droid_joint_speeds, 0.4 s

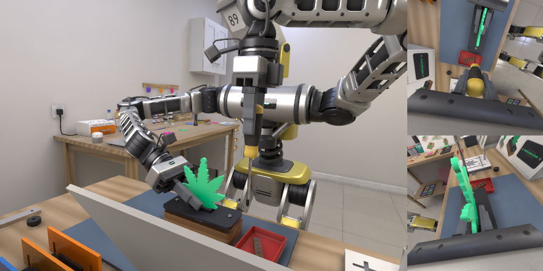R joints 79 42 -96 100 -46 37 -68, 431 3 74, -5 87 -50, 100 6 0, 19. L joints 130 29 -110 94 125 -89 152, 422 110 254, -1 0 -100, -100 -5 1, 29. Torso joints 293. Base. Camera 839 275 314, -82 -54 -18, -55 83 3

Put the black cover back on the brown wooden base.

[-0.06, -0.01, 0.00, -0.03, -0.01, -0.01, -0.05, 1.00, 0.00, 0.00, 0.00, 0.00, 0.00, 0.00, 0.00, 0.83, 0.000, 0.000, 0.000, 0.000]
